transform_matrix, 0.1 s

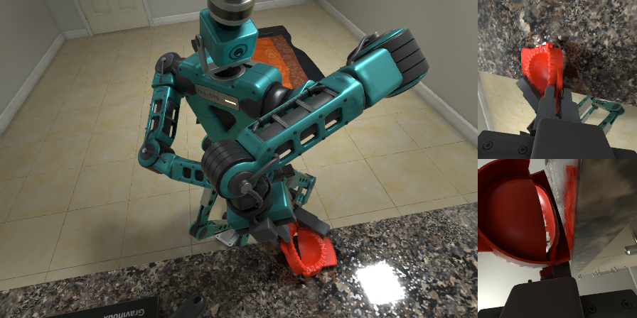R 276 409 16, 3 100 -4, 0 -4 -100, 0. L 363 361 83, -24 23 -94, 57 -76 -33, 10. Camera 589 487 549, -52 -46 -72, -59 80 -9
right matrix: 0.999 0.004 0.034 0.276 -0.033 -0.039 0.999 0.409 0.005 -0.999 -0.039 0.016; gripper: 0.000
left matrix: 0.787 0.568 -0.242 0.363 0.615 -0.755 0.227 0.361 -0.054 -0.327 -0.944 0.083; gripper: 0.010

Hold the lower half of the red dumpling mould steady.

right matrix: 0.999 0.001 0.035 0.277 -0.035 -0.045 0.998 0.409 0.003 -0.999 -0.045 0.014
left matrix: 0.776 0.538 -0.330 0.372 0.628 -0.705 0.330 0.351 -0.055 -0.463 -0.885 0.069
